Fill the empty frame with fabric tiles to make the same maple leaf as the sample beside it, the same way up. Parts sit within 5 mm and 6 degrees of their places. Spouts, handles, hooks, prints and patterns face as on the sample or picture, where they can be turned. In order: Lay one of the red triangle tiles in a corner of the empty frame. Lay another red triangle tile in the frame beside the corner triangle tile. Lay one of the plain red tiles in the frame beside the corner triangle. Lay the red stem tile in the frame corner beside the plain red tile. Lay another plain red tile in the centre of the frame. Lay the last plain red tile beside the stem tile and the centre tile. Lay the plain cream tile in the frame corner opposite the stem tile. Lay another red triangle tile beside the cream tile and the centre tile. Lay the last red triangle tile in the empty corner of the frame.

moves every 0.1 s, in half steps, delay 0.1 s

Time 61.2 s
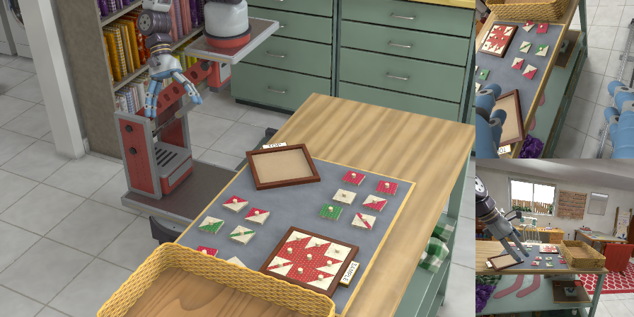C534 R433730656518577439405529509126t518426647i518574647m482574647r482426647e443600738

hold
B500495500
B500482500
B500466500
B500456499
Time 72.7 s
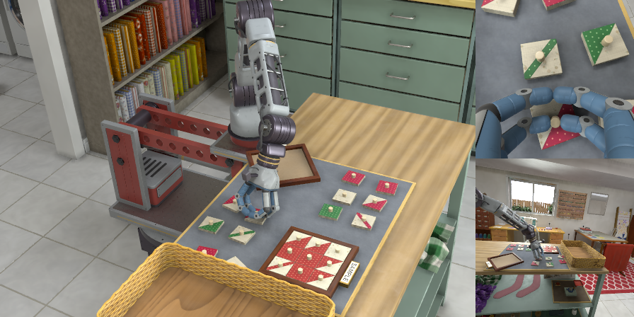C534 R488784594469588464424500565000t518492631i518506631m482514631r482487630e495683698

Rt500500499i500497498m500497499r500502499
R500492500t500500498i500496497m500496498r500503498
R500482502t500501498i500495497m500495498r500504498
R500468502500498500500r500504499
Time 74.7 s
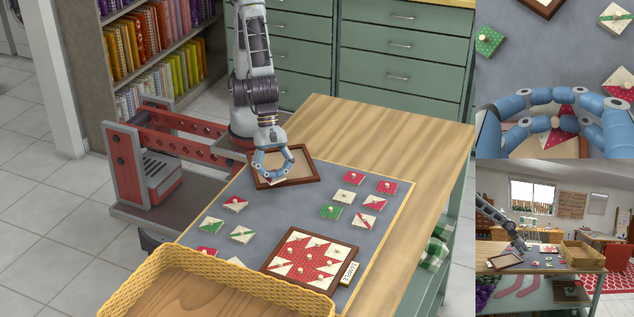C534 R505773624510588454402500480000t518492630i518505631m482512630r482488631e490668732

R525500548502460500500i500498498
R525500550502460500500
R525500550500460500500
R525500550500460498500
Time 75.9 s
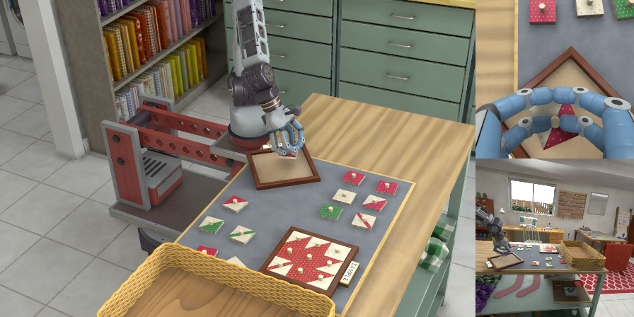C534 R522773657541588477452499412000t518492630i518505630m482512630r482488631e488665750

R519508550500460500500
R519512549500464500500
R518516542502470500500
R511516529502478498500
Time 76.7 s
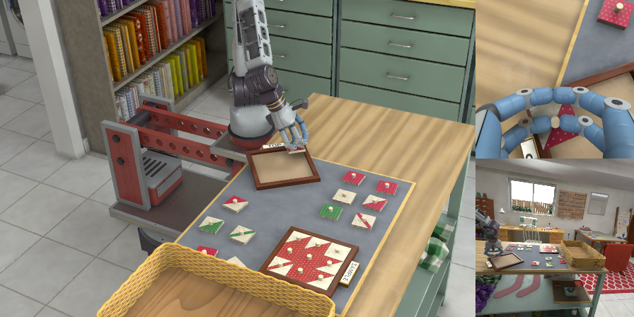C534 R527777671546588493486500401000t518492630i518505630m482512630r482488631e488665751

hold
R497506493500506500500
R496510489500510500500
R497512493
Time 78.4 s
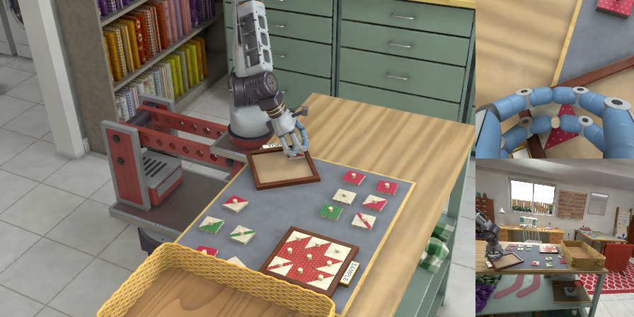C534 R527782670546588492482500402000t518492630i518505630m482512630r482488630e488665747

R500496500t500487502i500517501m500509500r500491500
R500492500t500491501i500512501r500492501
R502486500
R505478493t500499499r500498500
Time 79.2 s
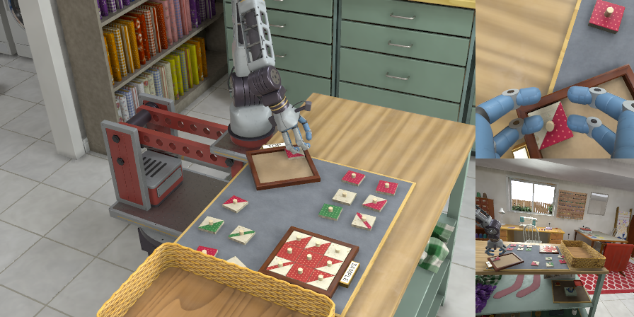C534 R531776666546588492484500401028t518478631i518522631m482522630r482478631e489665747

R567496419500490498500
R571500416500490498500
R569500416500490500500
R569500416498490500500
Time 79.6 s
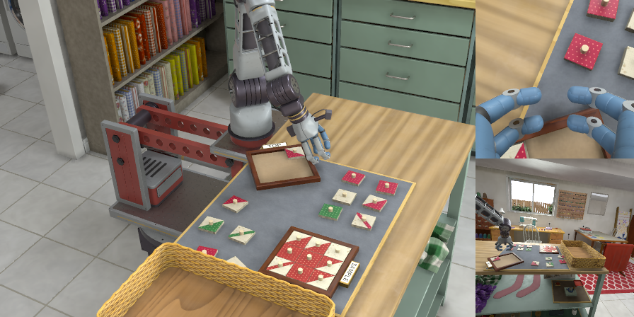C534 R544775650547588496491501400028t518478631i518522631m482522630r482478631e494669729

R569500416498490498500
R569500416498488498500
R569500416500490498500
R571500416500490498500
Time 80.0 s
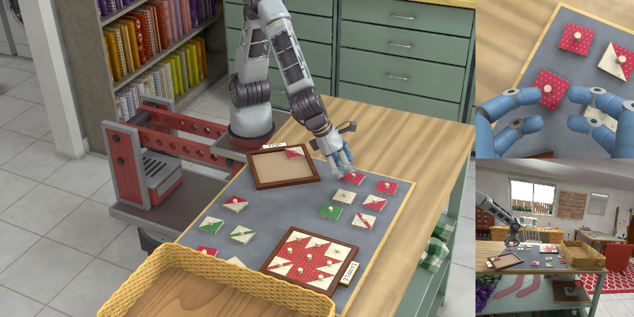C534 R559775632547588500500500400028t518478631i518522631m482522630r482478631e503676711

R569504418498490500500
R564508423498490500500
R556510431498492498500
R538512452500494498500
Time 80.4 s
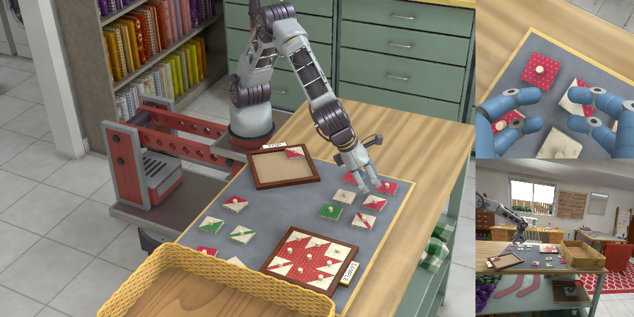C534 R574776615547588504507500400028t518478631i518522631m482522630r482478631e512688695

R521508476
R510504490
hold
R500500500
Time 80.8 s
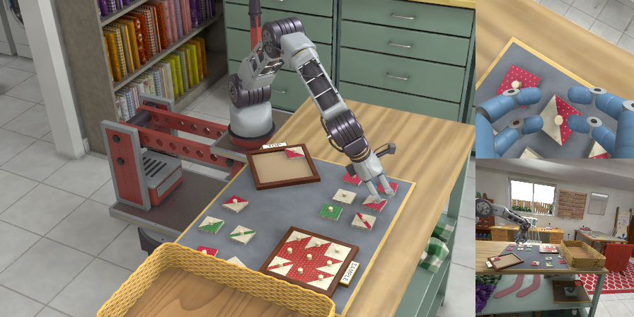C534 R580778608547588505510501401028t518478631i518522631m482522630r482478631e515695688

hold
R498502500t500502500i500498500m500498500r500502500
R496512497t500505500i500495500m500495500r500505500
R497522493i500495500
R497524493t500504500i500495500m500495500r500505500
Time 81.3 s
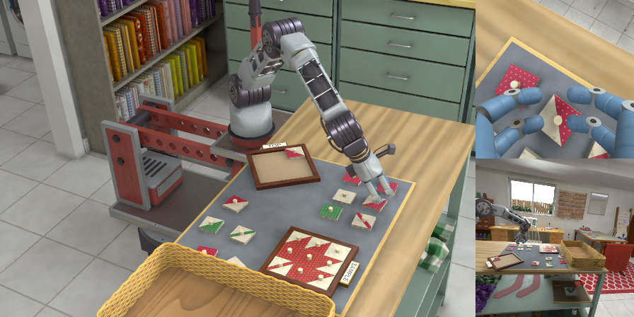C534 R579779608547588505510500401024t518480631i518520631m482520630r482480631e515695688

R498520498t500503500i500495500m500495500r500505500
R498514500i500495500m500495500r500505500
R500508500t500503500i500495500m500495500r500505500
Rt500503500i500495500m500495500r500505500
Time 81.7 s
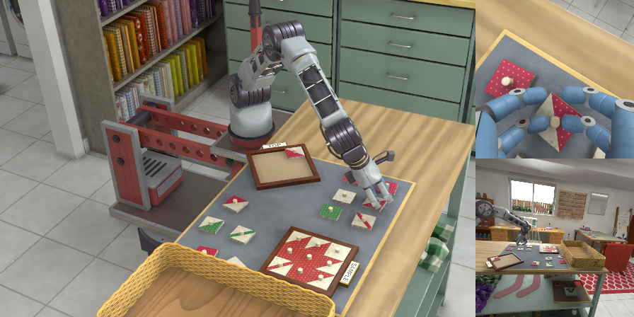C534 R579783607547588505510501401014t518485631i518514631m482514630r482486631e516696686

Rt500504500i500495500m500499500r500501500
Rt500504500i500495500m500501500r500499500
Rt500504500i500495500
Rt500504500i500495500
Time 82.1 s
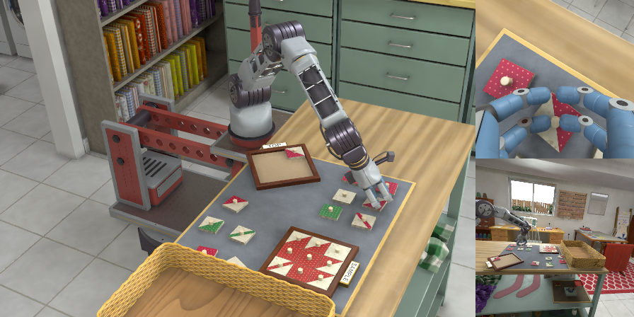C534 R579783607547588505510500401004t518489631i518509631m482513631r482487631e516696686

Rt500504500
Rt500504500
Rt500501499i500497498m500497499r500503499
Rt500501498i500496497m500496498r500504498
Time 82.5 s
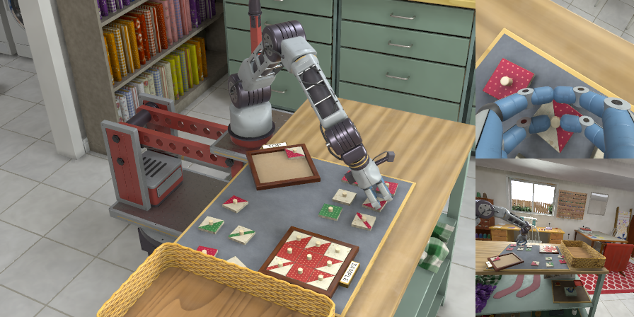C534 R579783607547588505510500401000t518493632i518506632m482513631r482487631e516697686

R500492500t500502498i500495497m500495498r500505498
R500482500t500502498
R497468504
R490458508500502500500
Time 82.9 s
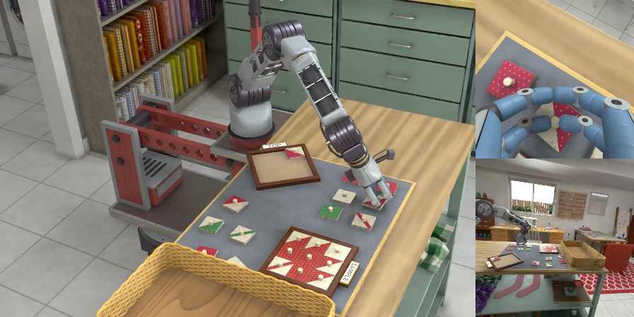C534 R579781607547588505510501401000t518492631i518505631m482512630r482488630e516696687

R473456521500510500500
R456464540500518500500
R438476557500522500500
R426490567500526500500
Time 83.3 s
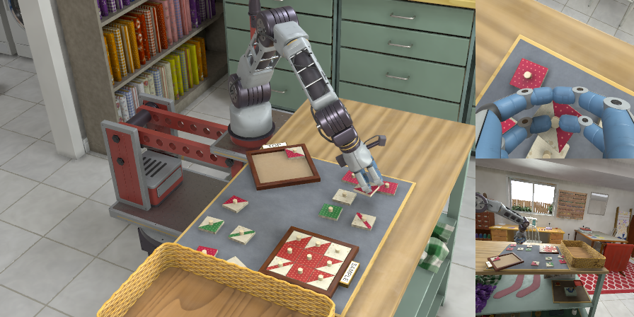C534 R572773613548588501501500400000t518492631i518505631m482512630r482488630e511688694

R421498570500528500500
R421500572500528502500i500497498
R421502572500528502500t500501499
R421500572500528500500
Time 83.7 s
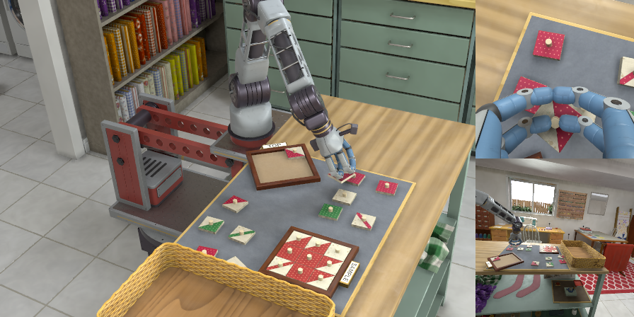C534 R555772628547588490481500402000t518492631i518505631m482512630r482488630e502676712

R421500572502528500500
R421500570502528502500
R421500570502528502500
R421500572500528502500
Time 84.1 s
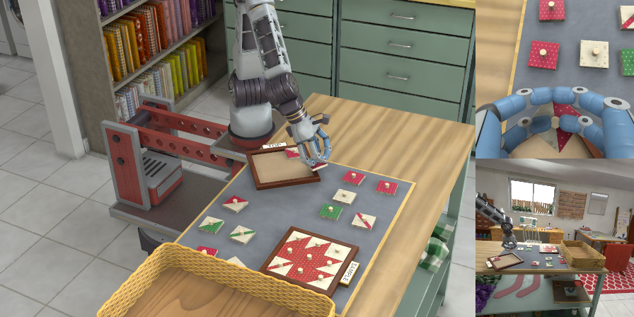C534 R538772643544588481460500408000t518492630i518504630m482512630r482488630e493668731

R419502572500528500500
R421506570502528500500
R426514565502526502500
R436518557500524502500
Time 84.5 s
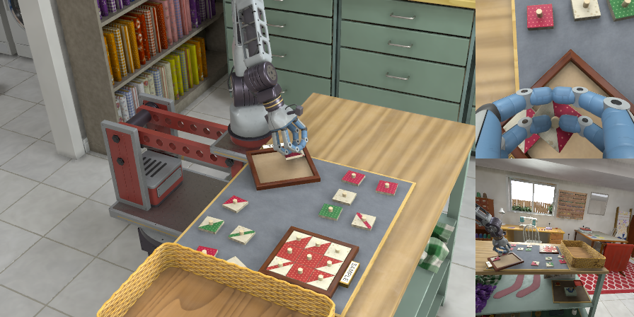C534 R521773658539588472442500419000t518492630i518504630m482512630r482488630e488665751

R456516540500516500500
R475512522502508500500
R490506508502504502500t500501499
hold
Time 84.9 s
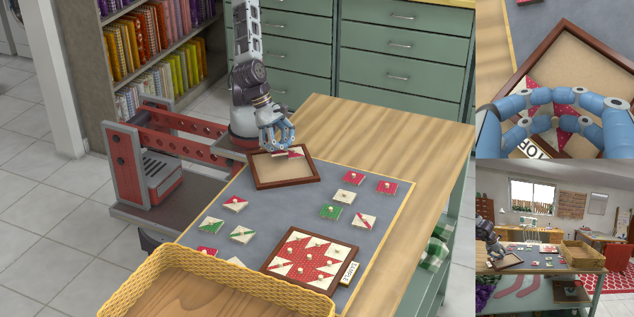C534 R513776665536588468434500425000t518492630i518504630m482512630r482488630e487665761

hold
hold
R500512500500498500500i500498499
R500522502
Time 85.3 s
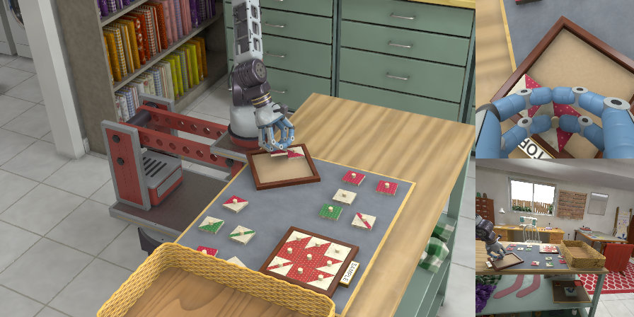C534 R512776665535588468434500425000t518491630i518504630m482512630r482488630e487665761

R498522500
R500516500
R502514502
R503510505
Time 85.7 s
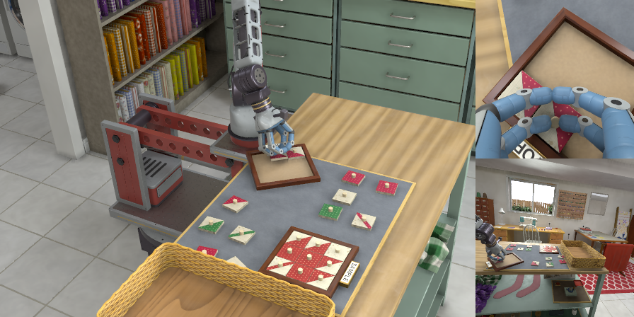C534 R512781665536588469434500425000t518491630i518504630m482512630r482488630e487665758

R502506502
R502506500
R500504500
hold
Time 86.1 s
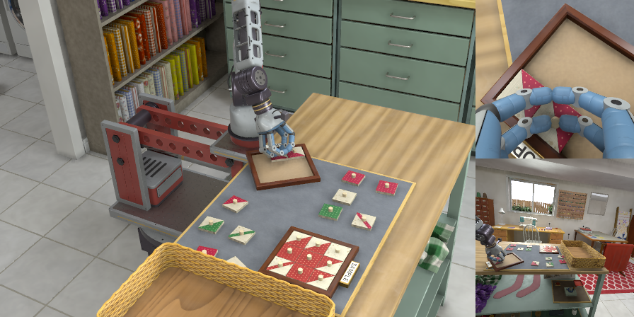C534 R513782666536588469434500425000t518491630i518504630m482512630r482488630e487665757

hold
hold
R500498500t500497499i500503499m500500499r500500499
Rt500490501i500512500m500505500r500495500
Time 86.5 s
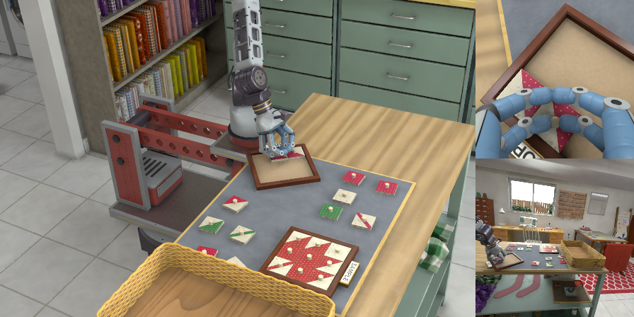C534 R512782666535588469434500425000t518491630i518504630m482512630r482488630e487665757

R500496500t500487501i500518500m500509500r500491500
R500492500t500489501m500509500r500491500
R500486498
R497478493500502500500m500503500r500497500
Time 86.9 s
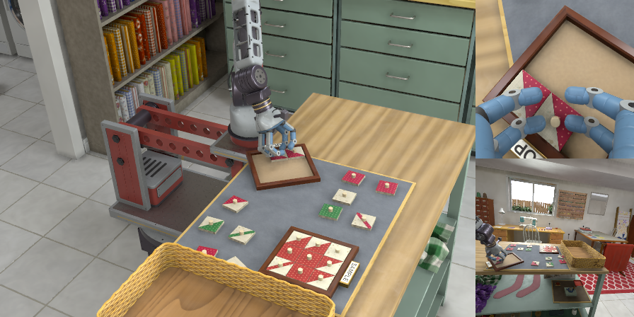C534 R512781666536588469434500425026t518479631i518520630m482520630r482480630e487665758

R491474482500504500500i500501500
R478476457500512500500t500501499
R468486433500518500500i500499500
R459494415500524500500t500501500
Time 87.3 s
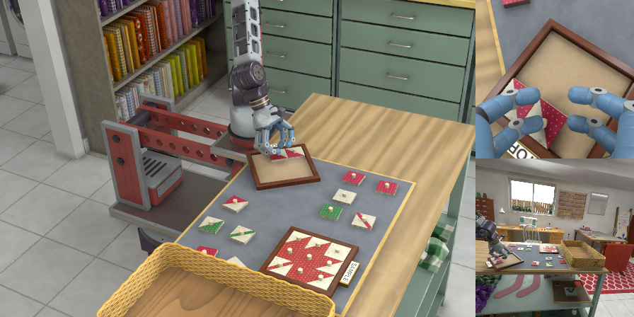C534 R509776659534588467430500429029t518478630i518522630m482522630r482478630e487665758

R455498408498526500500
R453500405498526500500
R453500403498526500500
R453500403498528500500
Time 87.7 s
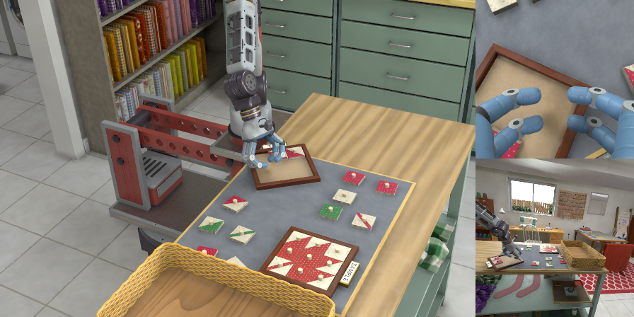C534 R499775639528588461418500443028t518478631i518522630m482522630r482478630e486665744

R453500405498528500500
R453498405498528500500
R453498405498526502500
R453500405498526502500
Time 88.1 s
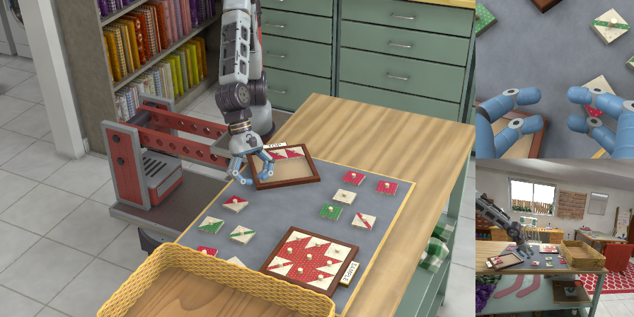C534 R489775619520587455408501461027t518478631i518522630m482522630r482478630e484669728

R453500405500528500500
R453500405500528500500
R453500407498526502500
R453500407498526502500
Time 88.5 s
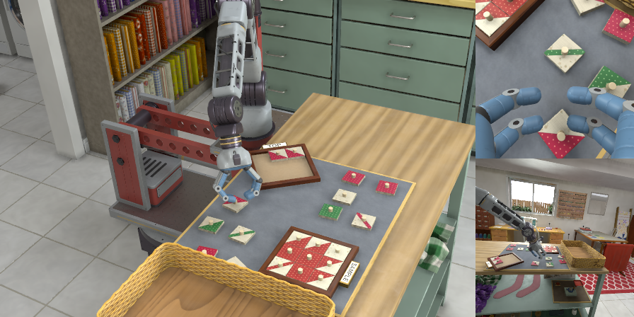C534 R479775598510588453402501480027t518478631i518522630m482522630r482478630e482674713

R451500405498528502500
R451500405498528502500
R453500407498526502500
R453500407498526500500
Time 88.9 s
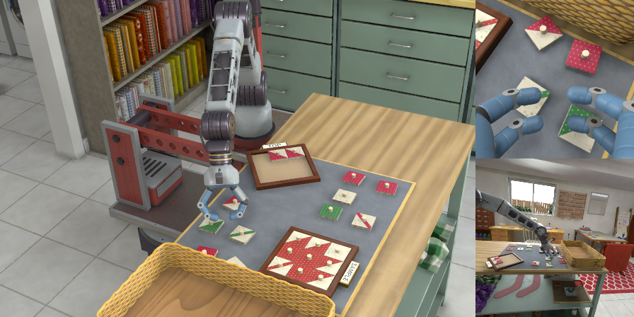C534 R468775578500587451400500499027t518478631i518522630m482522630r482478630e479683698

R453502407498526500500
R456506414498526502500
R463512426498522502500
R475510448498514502500
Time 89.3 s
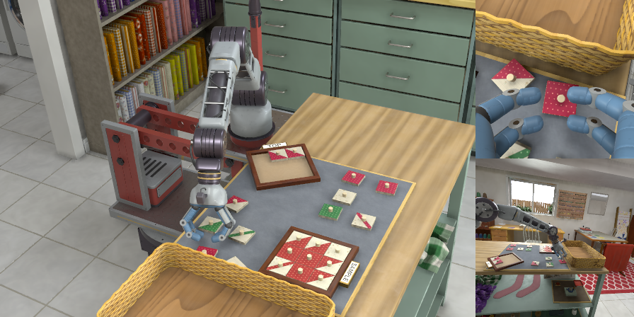C534 R459776561492587451401500516027t518478631i518522630m482522630r482478630e477696682

R485508473498508502500
R494502489
hold
hold
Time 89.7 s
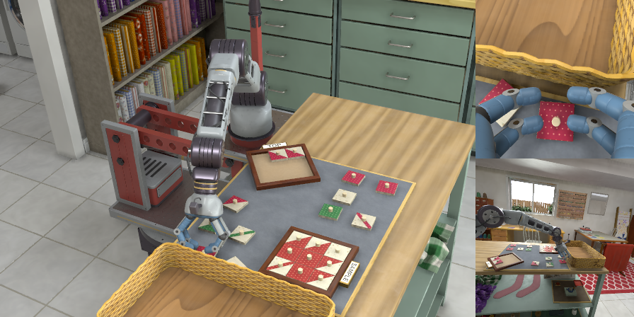C534 R455778554488587451403500523027t518478631i518522630m482522630r482478630e476703676

hold
R501512504t500503500i500497500m500497500r500503500
R501522506t500505500i500495500m500495500r500505500
R499526506
R499522504t500503500i500495500m500495500r500505500
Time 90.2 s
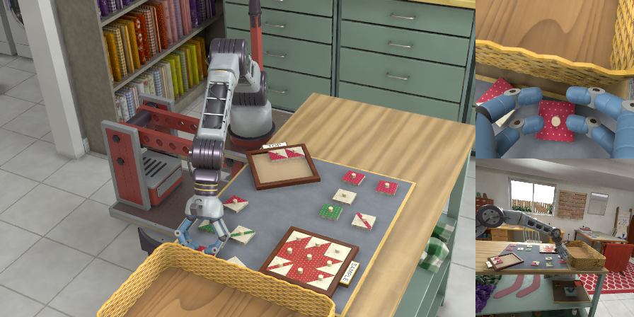C534 R455780554488586451403500523023t518481631i518520630m482520630r482480630e476702676

R500516502t500502500i500495500m500495500r500505500
R500508500t500503500r500505500
Rt500503500i500495500m500495500r500505500
Rt500504500i500495500m500495500r500505500
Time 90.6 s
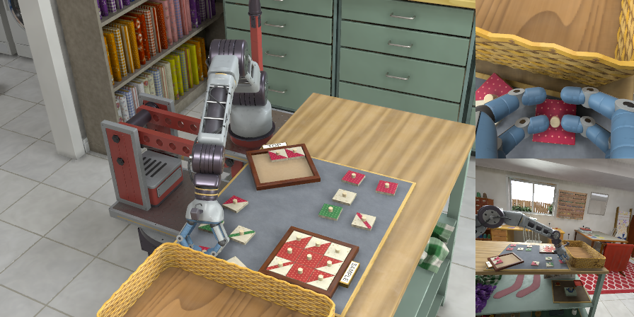C534 R455783555488586451403500523014t518484631i518514630m482514630r482486630e475703676

Rt500504500i500495500m500500501r500500501
Rt500504500i500495500m500501500r500499500
Rt500504499i500495500
Rt500504499i500495500r500500499
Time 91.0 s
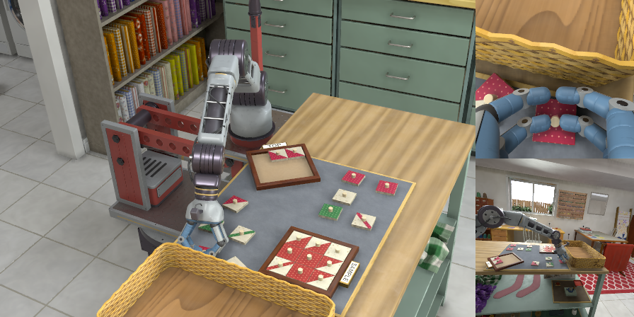C534 R455783555488586451403500523004t518489631i518509630m482513631r482487631e475703676

Rt500504500i500497500
Rt500504500
Rt500504500
R500496500t500500499i500496498m500497499r500503499
